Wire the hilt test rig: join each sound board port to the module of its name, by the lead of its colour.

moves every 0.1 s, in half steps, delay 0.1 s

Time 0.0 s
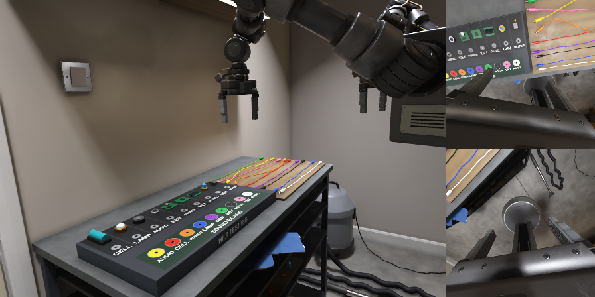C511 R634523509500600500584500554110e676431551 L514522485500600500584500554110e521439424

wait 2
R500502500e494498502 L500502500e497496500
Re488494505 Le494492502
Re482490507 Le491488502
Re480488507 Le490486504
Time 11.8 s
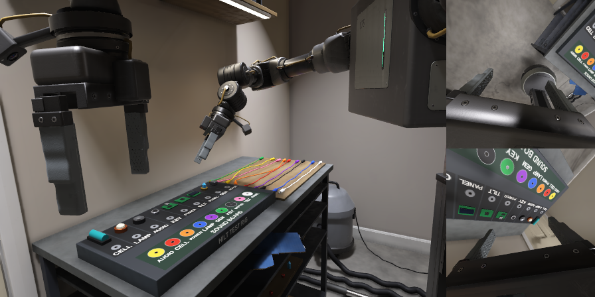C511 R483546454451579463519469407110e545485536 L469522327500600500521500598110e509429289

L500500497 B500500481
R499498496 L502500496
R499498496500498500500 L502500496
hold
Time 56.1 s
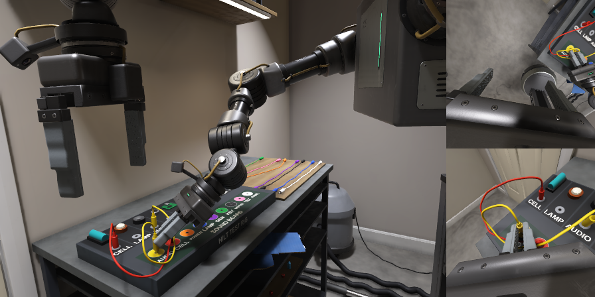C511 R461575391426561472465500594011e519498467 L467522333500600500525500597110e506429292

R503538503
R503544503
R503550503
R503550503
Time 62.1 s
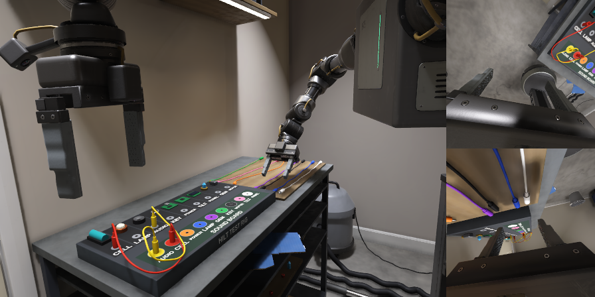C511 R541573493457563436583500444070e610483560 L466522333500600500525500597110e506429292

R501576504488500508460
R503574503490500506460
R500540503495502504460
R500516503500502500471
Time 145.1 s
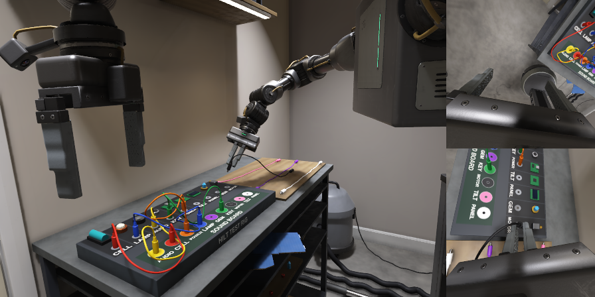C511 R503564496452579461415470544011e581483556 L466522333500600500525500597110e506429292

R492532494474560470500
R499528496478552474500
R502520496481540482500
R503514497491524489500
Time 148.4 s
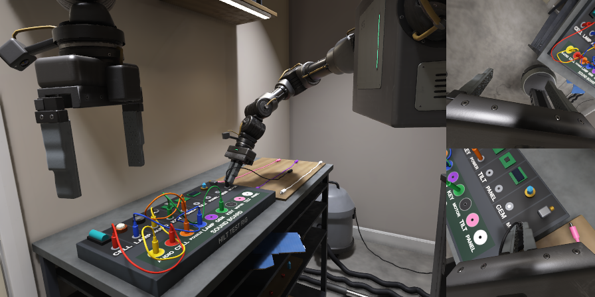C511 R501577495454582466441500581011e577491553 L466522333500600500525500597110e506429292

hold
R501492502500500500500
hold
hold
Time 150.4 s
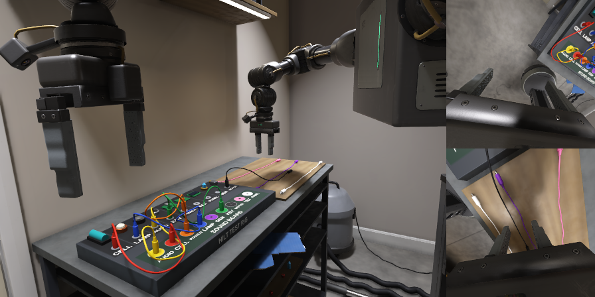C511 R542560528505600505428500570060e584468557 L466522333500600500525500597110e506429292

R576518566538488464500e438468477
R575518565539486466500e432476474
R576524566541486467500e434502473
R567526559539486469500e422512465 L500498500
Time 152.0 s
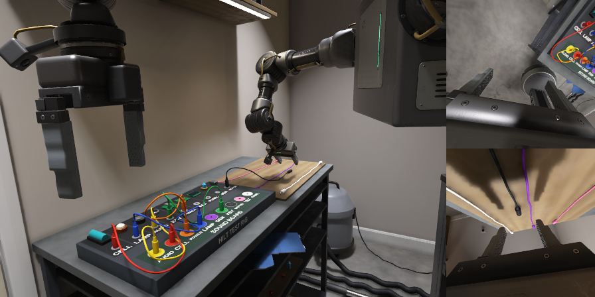C511 R569581552545567559420500560048e549483538 L466522333500600500525500597110e506429292

R505540506
R500516500
R500508497
hold
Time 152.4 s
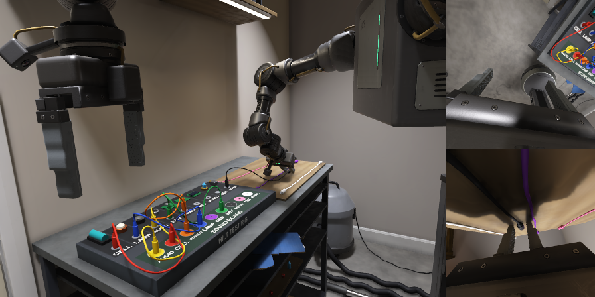C511 R569586553547565559421500562025e548488536 L466522333500600500525500597110e506429292

R500502500
hold
R501502502498500501475
R500502500
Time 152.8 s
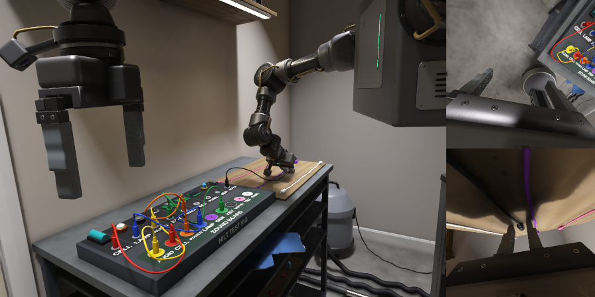C511 R569586553547565559421500562025e548488536 L466523333500600500525500597110e506429292

hold
hold
hold
R500502500500500500500
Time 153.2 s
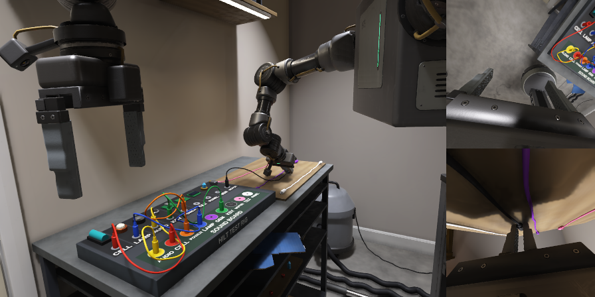C511 R569586553547566559421500562011e548488536 L466523333500600500525500597110e506429292

hold
hold
R500482500
R499462496498500501500
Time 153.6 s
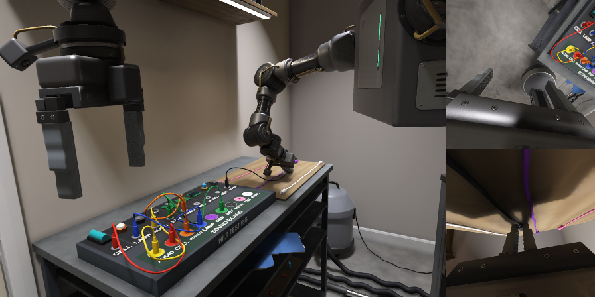C511 R569586552547566559421500562011e548487536 L466523333500600500525500597110e506429292

R490436485492502507500
R482422470485504510500e522416529
R468418451478506517500e520392523 Le498498501
R456422434471506522500e522390516
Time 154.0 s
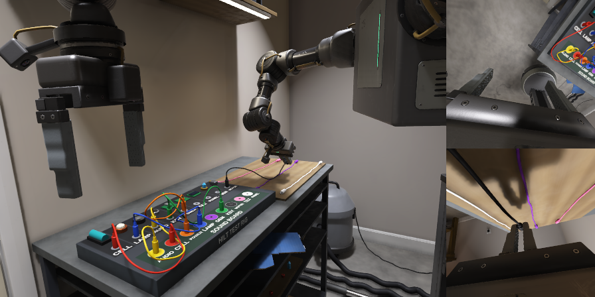C511 R565571547542574552423500563011e551471541 L466522333500600500525500597110e506429292

R448436421470506523500e527412516
R441448411470508526500e529432515
R439462405470508526500
R437472403468508527500
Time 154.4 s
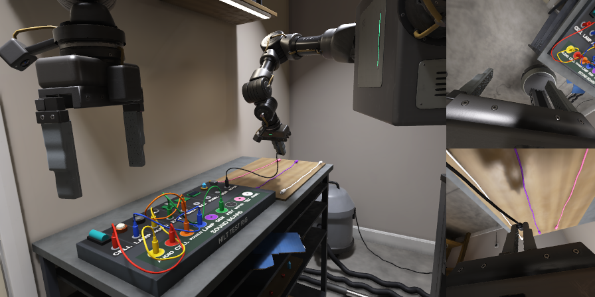C511 R554560530530589534426499567011e556457543 L466522333500600500525500597110e506429292

R434478399468508527500
R433484402468508527500
R432490400471506528500
R432494400471506528500
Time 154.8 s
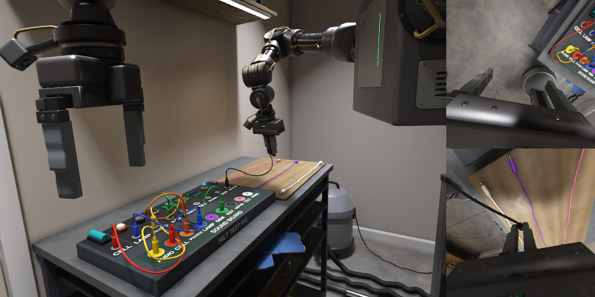C511 R541557510513598513429500570011e558454544 L466522333500600500525500597110e506429292

R432496397470508529500
R432498397470508529500
R432502397471508531500
R432506397472508532500e478530487
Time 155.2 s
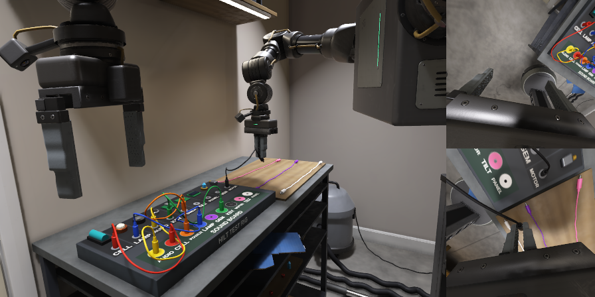C511 R528556490493600494432500574011e555458543 L466522333500600500525500597110e506429292

R431508399472508532500
R429512397472508532500
R431518399472508532500
R435528400472508532500
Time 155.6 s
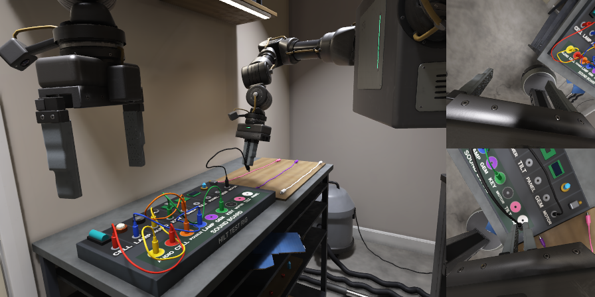C511 R514558470472593477436500577011e550467540 L466522333500600500525500597110e506429292

R441540411473506534500e488592486
R450550424475506532500e506608495
R467554452480506528500e529610506
R483550478483506523500e544598515
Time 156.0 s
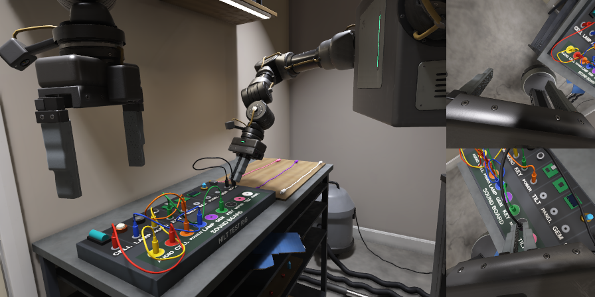C511 R504567454453580464439500580011e549486538 L466523333500600500525500597110e506429292

R493536495489504515500e537564513
R498522501e521534506
hold
hold
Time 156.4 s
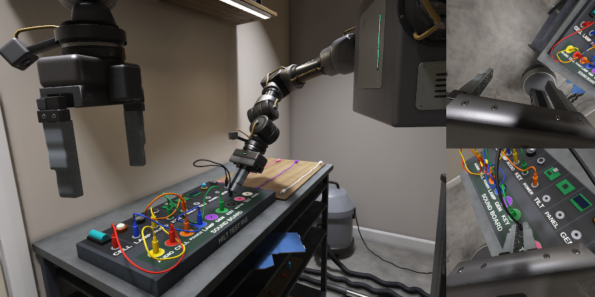C511 R503571454447575461441501581011e554494540 L466522333500600500525500597110e506429292

hold
hold
hold
hold
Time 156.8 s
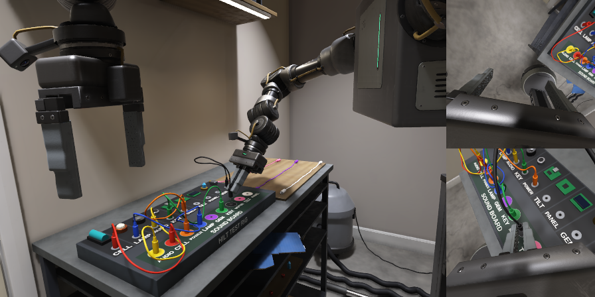C511 R503571454447575461441500581011e554494539 L466522333500600500525500597110e506429292

hold
hold
R501510502
R503520503
R501522502
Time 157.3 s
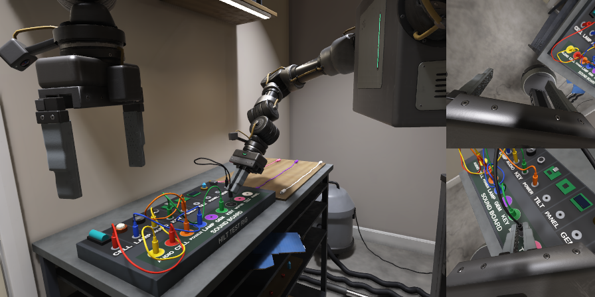C511 R503573454447575461441500581011e555496539 L466522333500600500525500597110e506429292

R500516500
R500514500
R500514500
R501520502
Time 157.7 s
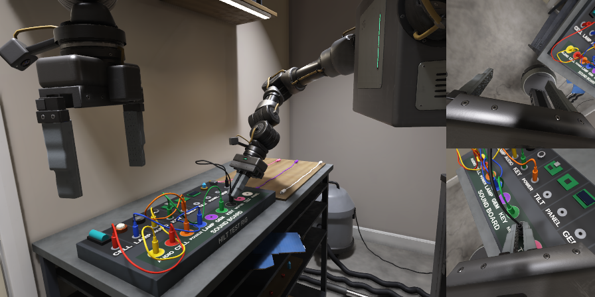C511 R503575454447575461441500581011e556498539 L466522333500600500525500597110e506429292

R501526502
R503532500
R503538500
R504544502
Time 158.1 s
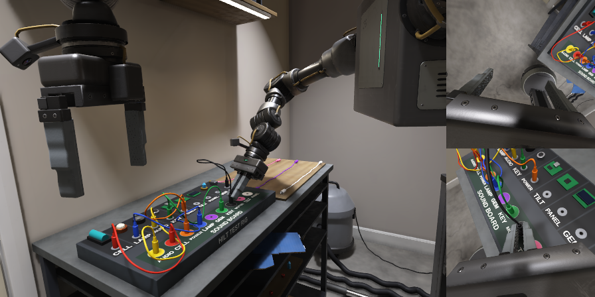C511 R503576454445573460441500581011e557500540 L467522333500600500525500597110e506429292

R504548502
R504548502
hold
hold
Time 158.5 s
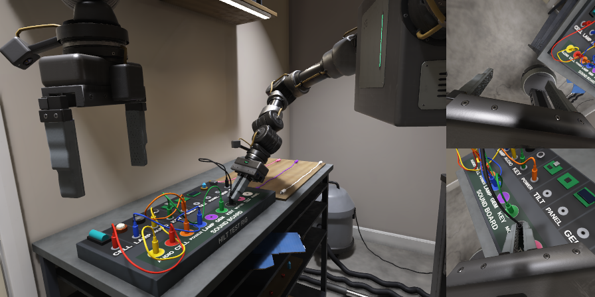C511 R503577454444572460441500581011e558502540 L467522333500600500525500597110e506429292

hold
R503522500
R500506500
R500498500
R502492499e482478494
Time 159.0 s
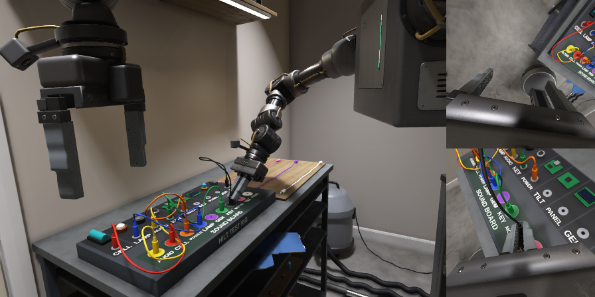C511 R503577454446575460441500581011e557500539 L466523333500600500525500597110e506429292

Re489486496
L501498502
R503492500
hold
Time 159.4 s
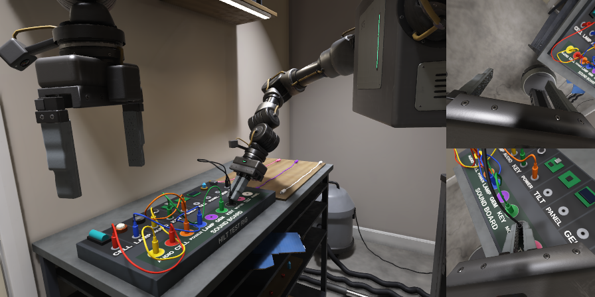C511 R503577454447576461441500581011e555499539 L466522333500600500525500597110e506429292

R502492499 L503500497
hold
hold
R503492500500500500511
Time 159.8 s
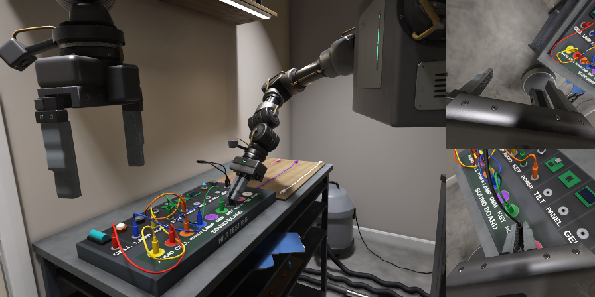C511 R503577454448576461441500581011e555498539 L466522333500600500525500597110e506429292

hold
hold
hold
R503500503
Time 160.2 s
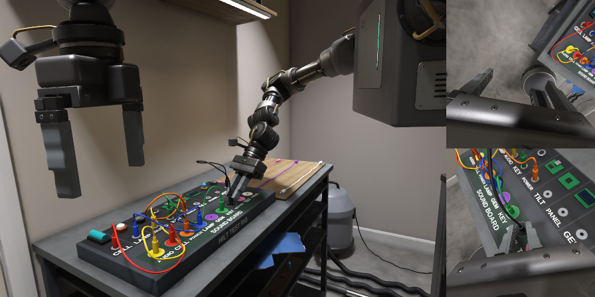C511 R503576454447576461441500581022e555498539 L466522333500600500525500597110e506429292

R505494506
R511486509
R516478512
R521474519504494505500
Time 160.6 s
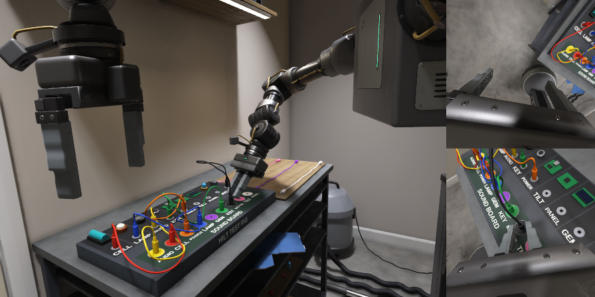C511 R504574455447576461441501581022e557496541 L466523333500600500525500597110e506429292

R522470523512480511500
R524470527520464520500
R522470529526452527500
R522472531532446531500
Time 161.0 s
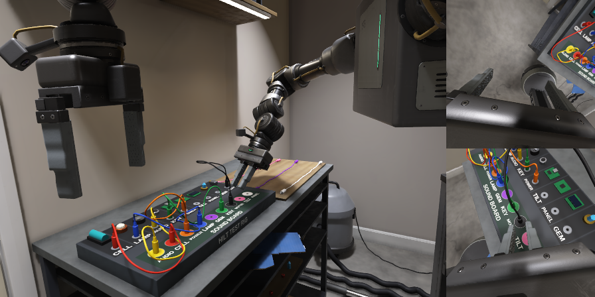C511 R509568460447574459429487569022e564492547 L466522333500600500525500597110e506429292

R520472533533442532500e546472532
R519474534532442533500e549472529
R520478535533442535500e553476528
R517480538531444536500e556482525
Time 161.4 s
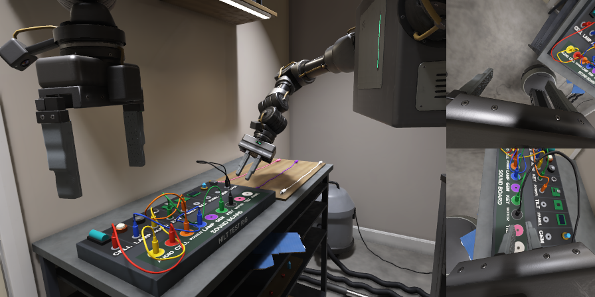C511 R513563466447572455415458532022e574487553 L466522333500600500525500597110e506429292

R518484540533444538500e557484522
R517486541531444536500
R516488539533444538500
R514494541533446538500
